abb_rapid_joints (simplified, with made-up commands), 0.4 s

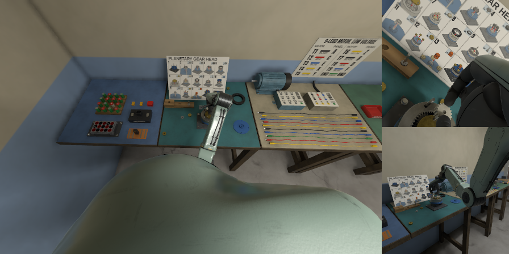R joints 39 18 101 15 -82 -21, 584 -318 994, 4 -1 -100, 97 -26 4, 9, tips 22 36 129, 24 74 131, 8 54 76, -14 51 68. Torso joints 748. Base. Camera 93 -22 1712, 48 -17 -86, -33 -94 0
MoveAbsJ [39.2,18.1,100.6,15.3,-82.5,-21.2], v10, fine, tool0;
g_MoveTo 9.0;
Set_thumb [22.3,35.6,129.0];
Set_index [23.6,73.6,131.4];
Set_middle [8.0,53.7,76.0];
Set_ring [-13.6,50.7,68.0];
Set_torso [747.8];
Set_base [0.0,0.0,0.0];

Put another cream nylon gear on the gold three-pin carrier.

MoveAbsJ [39.3,17.5,99.0,15.4,-80.4,-21.8], v40, fine, tool0;
g_MoveTo 0.0;
Set_thumb [23.2,44.5,124.8];
Set_index [25.2,63.7,126.8];
Set_middle [8.0,53.8,75.9];
Set_ring [-13.6,50.4,68.3];
